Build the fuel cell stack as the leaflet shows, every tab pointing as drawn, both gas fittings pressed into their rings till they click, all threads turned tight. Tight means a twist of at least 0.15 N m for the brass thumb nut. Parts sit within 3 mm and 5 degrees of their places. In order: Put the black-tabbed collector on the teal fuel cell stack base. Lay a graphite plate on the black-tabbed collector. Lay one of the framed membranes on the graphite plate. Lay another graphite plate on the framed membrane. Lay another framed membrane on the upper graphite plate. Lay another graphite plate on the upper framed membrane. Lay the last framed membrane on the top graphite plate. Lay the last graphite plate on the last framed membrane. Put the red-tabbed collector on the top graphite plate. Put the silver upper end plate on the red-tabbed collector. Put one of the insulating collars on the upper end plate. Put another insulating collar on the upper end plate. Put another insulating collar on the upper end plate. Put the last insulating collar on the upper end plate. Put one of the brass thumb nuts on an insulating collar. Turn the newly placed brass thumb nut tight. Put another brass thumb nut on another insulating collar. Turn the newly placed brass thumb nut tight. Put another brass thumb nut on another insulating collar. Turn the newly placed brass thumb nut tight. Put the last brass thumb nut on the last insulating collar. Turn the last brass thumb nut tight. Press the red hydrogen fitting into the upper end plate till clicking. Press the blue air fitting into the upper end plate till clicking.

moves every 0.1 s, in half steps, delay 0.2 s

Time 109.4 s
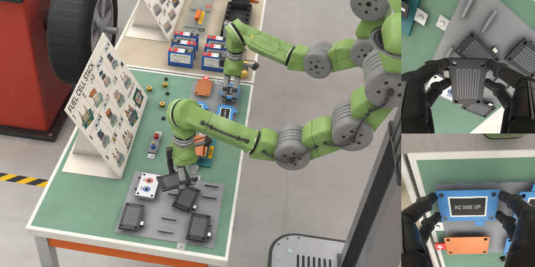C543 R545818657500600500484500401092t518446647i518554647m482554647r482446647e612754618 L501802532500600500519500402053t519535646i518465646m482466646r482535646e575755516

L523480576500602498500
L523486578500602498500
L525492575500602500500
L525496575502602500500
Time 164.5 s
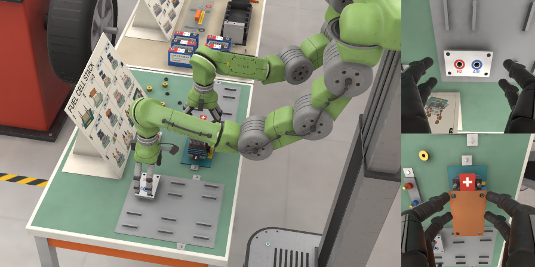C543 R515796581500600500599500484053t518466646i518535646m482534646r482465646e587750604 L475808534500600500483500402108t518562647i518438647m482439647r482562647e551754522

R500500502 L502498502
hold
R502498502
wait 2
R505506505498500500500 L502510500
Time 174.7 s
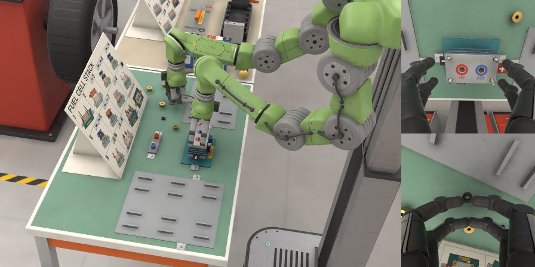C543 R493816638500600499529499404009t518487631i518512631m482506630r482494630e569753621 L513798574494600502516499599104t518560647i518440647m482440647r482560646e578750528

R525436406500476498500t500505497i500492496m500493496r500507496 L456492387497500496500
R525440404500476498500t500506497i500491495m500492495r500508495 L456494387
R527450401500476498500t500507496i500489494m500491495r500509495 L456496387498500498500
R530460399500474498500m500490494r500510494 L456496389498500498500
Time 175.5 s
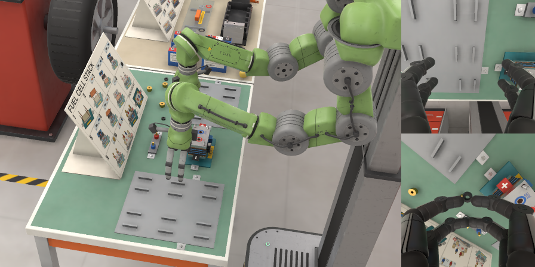C543 R504797600500600500559500419009t518487631i518512631m482506630r482495630e578752608 L495794531498600502516499599104t518560647i518440647m482440647r482560646e571746518

R531498391498472500500 L472496427496500499500
R534500392498472498500 L484496454
R533500401498474498500 L493496479
R528498411498476500500
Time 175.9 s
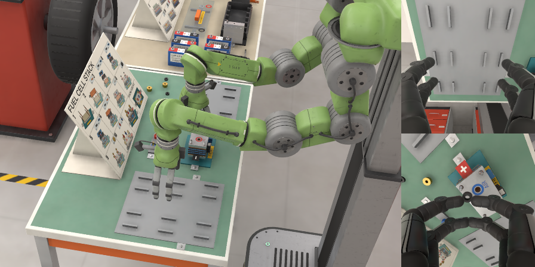C543 R510797577500600500574500432009t518487631i518512631m482506630r482495630e581753601 L489793515500600501516500599104t518560647i518440647m482440647r482560646e565743515

R521498434498482500500
R514498458498488500500 L503498504500500500500
R507498481
hold
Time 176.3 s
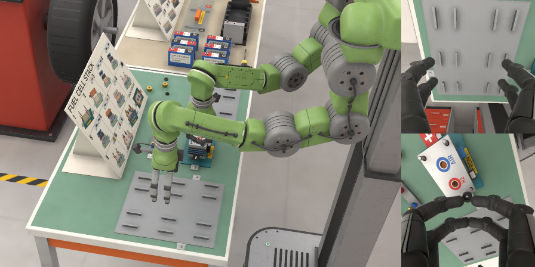C543 R514797562500600500582500443009t518487631i518512631m482506630r482495630e581752596 L488793514500600500516500599104t518560647i518440647m482440647r482560646e565743514

hold
hold
hold
hold
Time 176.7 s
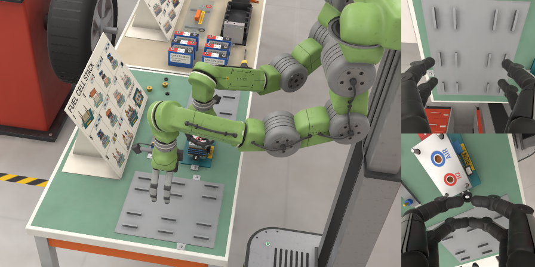C543 R514797562500600500582500443009t518487631i518512631m482506630r482495630e581752596 L488793514500600500516500599104t518560647i518440647m482440647r482560646e565743514

R503500504 L504498501
hold
L503498504
R502498502
L502498502
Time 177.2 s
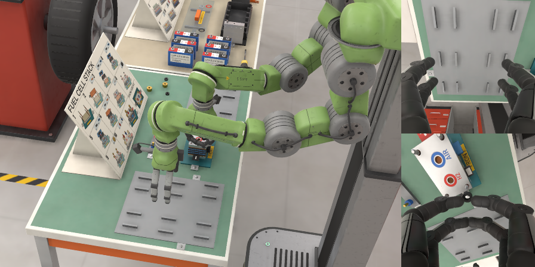C543 R514797562500600499582499443009t518487631i518512631m482506630r482495630e581752596 L488793514500600500516500599104t518560647i518440647m482440647r482560646e565743514

R502500502
R505508503502500500500
R505516507
R505520507
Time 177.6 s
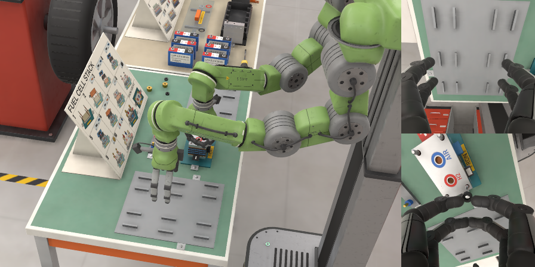C543 R514798562500600500582500443009t518487631i518512631m482506630r482495630e581753596 L488793514500600500516500599104t518560647i518440647m482440647r482560646e565743514

R505522507
R505520503
R504518501
R502516502
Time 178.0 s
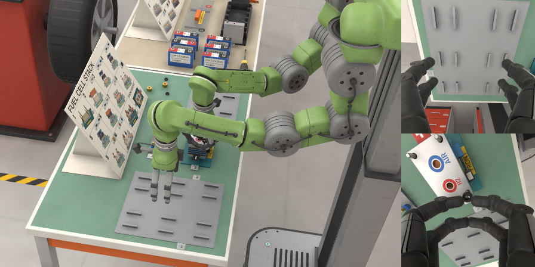C543 R515802563501600500582500443009t518487631i518512631m482506630r482495630e582754597 L488793514500600500516500599104t518560647i518440647m482440647r482560646e565743514

R502514502t500506497i500491496m500492496r500508496
R502508502t500502499i500497499m500497499r500503499
Rt500499500i500501500m500501500r500499500
Rt500498500
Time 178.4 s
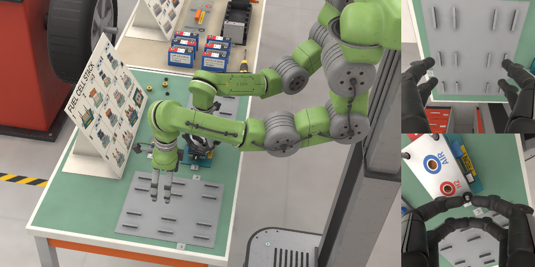C543 R515805563501600500582500443009t518487631i518512631m482506630r482495630e583755597 L488793514500600500516500599104t518560647i518440647m482440647r482560646e565743514

Rt500497500i500503500m500502500r500498500
Rt500495500i500506500m500508500r500492500
Rt500495500i500506500m500510500r500489500
Rt500498500i500503500
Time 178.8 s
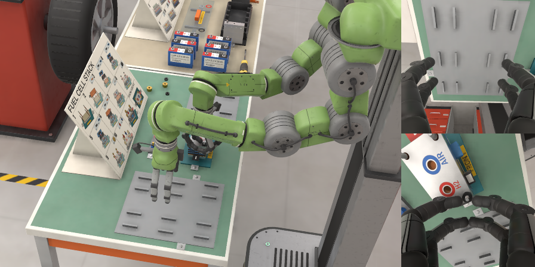C543 R515805563500600500582500443015t518484631i518515631m482510631r482491631e583756597 L488793514500600500516500599104t518560647i518440647m482440647r482560646e565743514

hold
hold
hold
hold
R502492502
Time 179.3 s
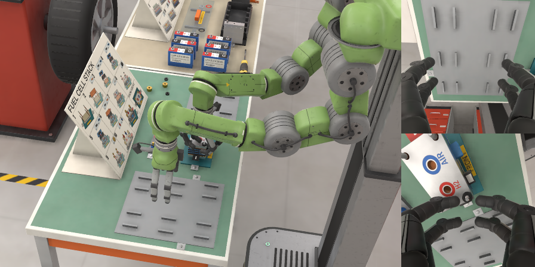C543 R515805563500600500582500443020t518482631i518518631m482518631r482482631e583756597 L488793514500600500516500599104t518560647i518440647m482440647r482560646e565743514

R502482502498500502500
R502468502
R502460502t500499500i500501500m500502500r500498500
R502464500
R502474500r500499500
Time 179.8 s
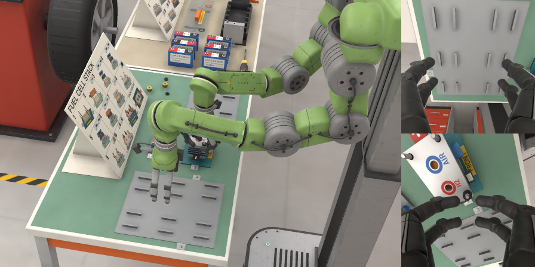C543 R515800563499600500582500443020t518482631i518518631m482518631r482482631e583754597 L488793514500600500516500599104t518560647i518440647m482440647r482560646e565743514

hold
R502494502
hold
hold
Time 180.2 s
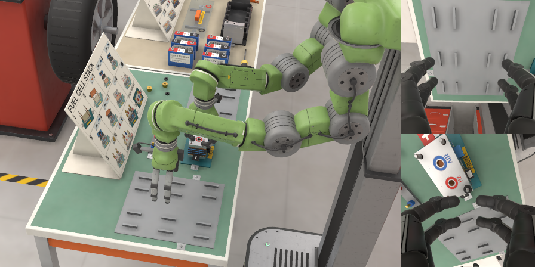C543 R515797563499600500582500443022t518481631i518519631m482520631r482481631e582753597 L488793514500600500516500599104t518560647i518440647m482440647r482560646e565743514

B501499500
B508495500
B520487500
B532479500
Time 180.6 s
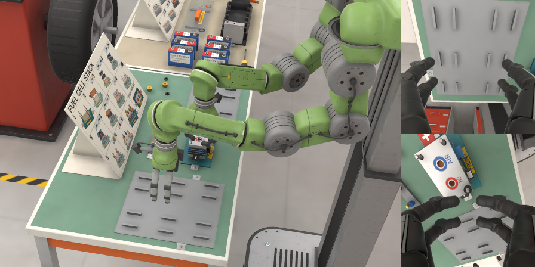C543 R514796564499600500582500443022t518481631i518519631m482520631r482481631e581753598 L488793514500600500516500599104t518560647i518440647m482440647r482560646e564743515

B540473500
B541473500
B535476500
B523484500
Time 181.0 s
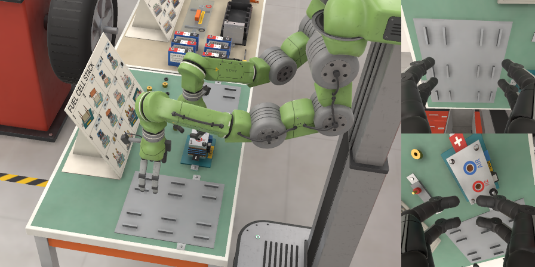C543 R498797578500600499582500443022t518481631i518519631m482520631r482481631e569753610 L472793529500600500516500599104t518560647i518440647m482440647r482560646e551743527

hold
R518492485502500502500
hold
hold
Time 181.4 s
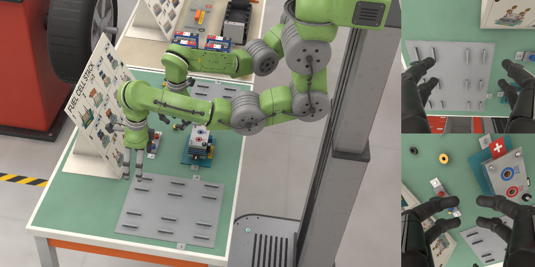C543 R496797582500600499582500443022t518481631i518519631m482520631r482481631e564753615 L469793533500600500516500599104t518560647i518440647m482440647r482560646e547743532

hold
hold
hold
hold
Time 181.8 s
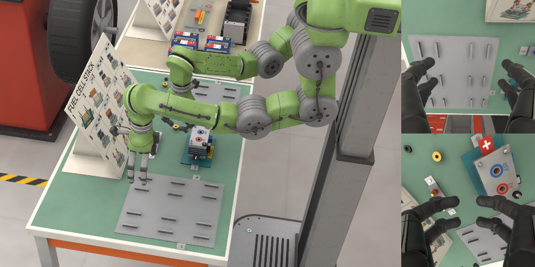C543 R496797580500600500582500443022t518481631i518519631m482520631r482481631e563752614 L470793531500600500516500599104t518560647i518440647m482440647r482560646e546743532

hold
hold
hold
Lt500501500i500499500m500499500r500501501
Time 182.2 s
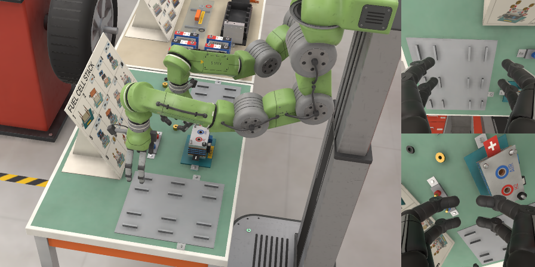C543 R496797581500600500582500443022t518481631i518519631m482520631r482481631e564753614 L470793532500600500516500599104t518560647i518440647m482440647r482560646e546743532

Lt500505500i500495500m500495500r500505501
Lt500510500i500490500m500490500r500509501
Lt500509500i500488500m500488500r500511500
Lt500508499i500491499r500508499
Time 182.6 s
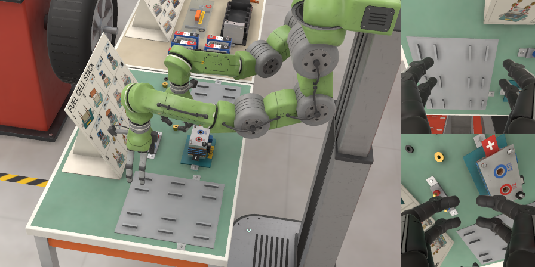C543 R496797581500600500582500443022t518481631i518519631m482520631r482481631e563753614 L469793532500600500516500599115t518566647i518435647m482435647r482566647e546743532

Lm500496500
Lt500503500i500499500
Lr500501500
hold
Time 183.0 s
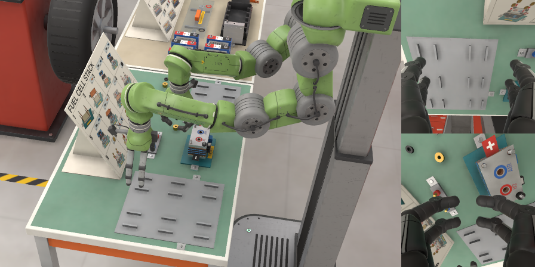C543 R496797580500600500582500443022t518481631i518519631m482520631r482481631e563753614 L470793531500600500516500599126t518574646i518426646m482426647r482574646e546743532

R499498510500506500500
R499496524500516500500
R497494551500538500500
R493496578500560500500
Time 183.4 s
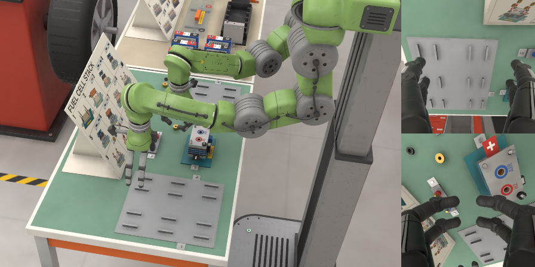C543 R496797582500600500579500439022t518481631i518519631m482520631r482481631e564753615 L470793531500600500516500599126t518574647i518426647m482426647r482574646e546743532

R490496602500578500500
R488498621500590500500
R487498627500596500500
R486500629502598498500
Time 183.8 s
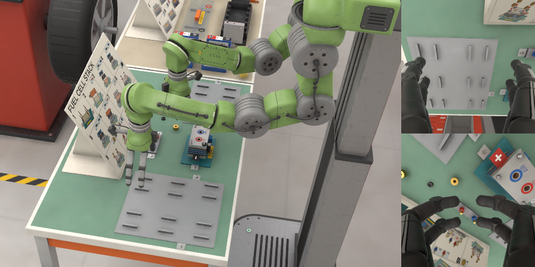C543 R493796601500600499540499408022t518481631i518519631m482520631r482481631e565755622 L470793531500600500516500599126t518574647i518426647m482426647r482574646e546743532

R485498625502596498500
R487498625502596500500
R487498625502596500500
R487496627502598500500
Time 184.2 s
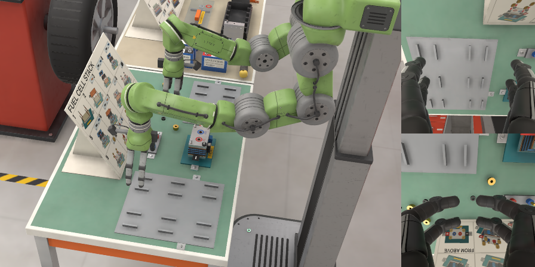C543 R490796627500600499472499404022t518481631i518519631m482520631r482481631e564756629 L470793532500600500516500599126t518574647i518426647m482426647r482574646e546743532

R488496629502598500500
R487498627502596500500
R485498625502596500500
R485498625502596500500
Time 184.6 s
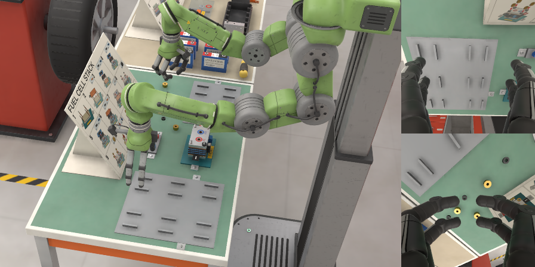C543 R487796654500600499417500444022t518481631i518519631m482520631r482481631e559757638 L470793532500600500516500599126t518574647i518426647m482426647r482574646e546743532

R487512613502586502500
R491536596502574502500
R495564565502552502500
R499582535502528502500
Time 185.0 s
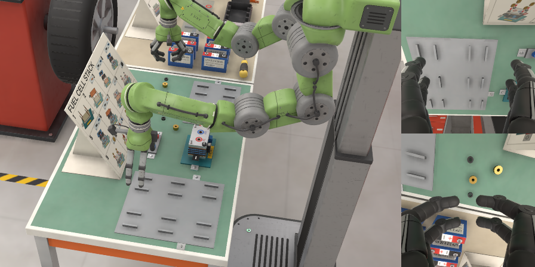C543 R485799677500600499400500502022t518481631i518519631m482520631r482481631e553756647 L470793532500600500516500599126t518574647i518426647m482426647r482574646e546743532

R501578510502512502500
R500554502
R500528498502500502500
hold
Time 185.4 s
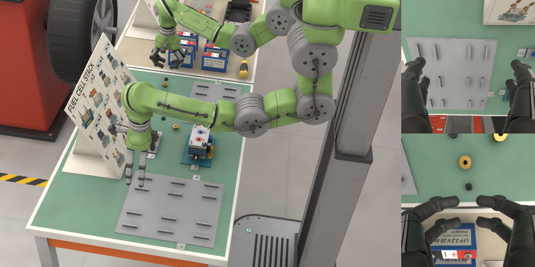C543 R484814682500600500401501517022t518481631i518519631m482520631r482481631e553758649 L470793532500600500516500599126t518574647i518426647m482426647r482574646e546743532

hold
hold
hold
hold
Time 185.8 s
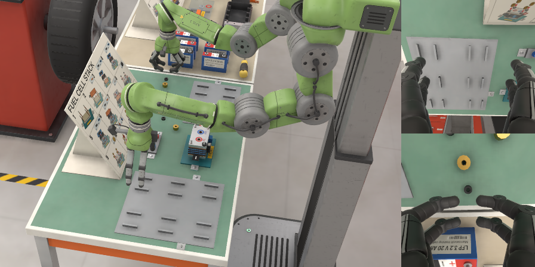C543 R484815682500600500401500517022t518481631i518519631m482520631r482481631e554758649 L470793532500600500516500599126t518574647i518426647m482426647r482574646e546743532

hold
R502498498
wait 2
R500510498
R500522498
R502532498
R504536497
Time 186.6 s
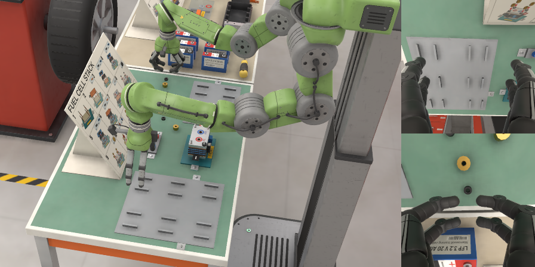C543 R484816682500600500401500516022t518481631i518519631m482520631r482481631e554758649 L470793532500600500516500599126t518574647i518426647m482426647r482574646e546743532

R502534500
R502526500
R502514500
hold
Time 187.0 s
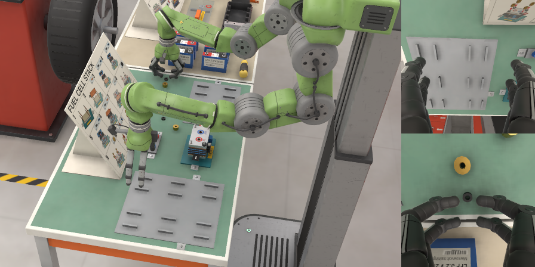C543 R484824681501600500401501516022t518481631i518519631m482520631r482481631e554758649 L470793532500600500516500599126t518574647i518426647m482426647r482574646e546743532

Ri500501500
Rt500503500i500497500m500497500r500503500
Rt500505500i500495500m500495500r500505500
Ri500495500m500495500r500505500
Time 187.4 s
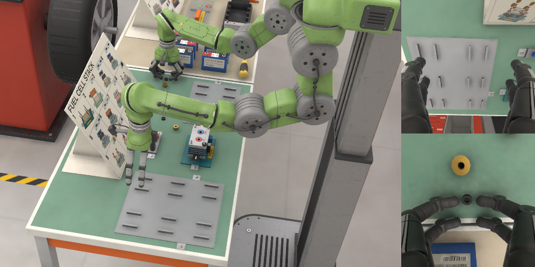C543 R484825681500600500401500516021t518482631i518519631m482519631r482481631e554759649 L470793532500600500516500599126t518574647i518426647m482426647r482574646e546743532

Rt500503500i500495500m500495500r500505500
Rt500503500i500495500m500495500r500505500
Rt500498500i500500499m500495500r500505500
Ri500501500m500495500r500505500
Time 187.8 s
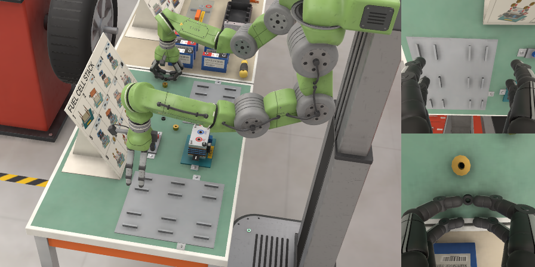C543 R484825681500600500401500516011t518486631i518514631m482513631r482487631e554759649 L470793532500600500516500599126t518574647i518426647m482426647r482574646e546743532

Rm500495500r500505500
Rm500495500r500505500
Rt500502500i500499500m500499500r500501500
Rt500505498i500494497m500496497r500504497
